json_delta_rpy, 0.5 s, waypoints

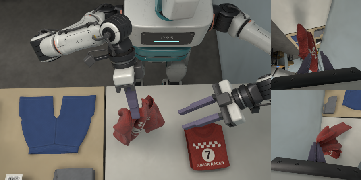R 475 -121 539, 64 18 -75, -77 4 -64, 3. L 481 36 477, 24 -80 -54, 97 14 22, 40. Base. Camera 621 -116 1246, -29 -1 -96, 0 100 -1

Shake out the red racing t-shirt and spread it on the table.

{"right": {"position": {"x": -1.1, "y": 2.0, "z": 4.5}, "rotation": {"roll": -0.8, "pitch": 0.1, "yaw": -0.5}, "grip": 0.01}, "left": {"position": {"x": -0.9, "y": 40.0, "z": -12.5}, "rotation": {"roll": -4.7, "pitch": 1.7, "yaw": -1.4}, "grip": 0.53}, "base": {"forward": 0.0, "left": -0.1, "turn_left": 0.0}}
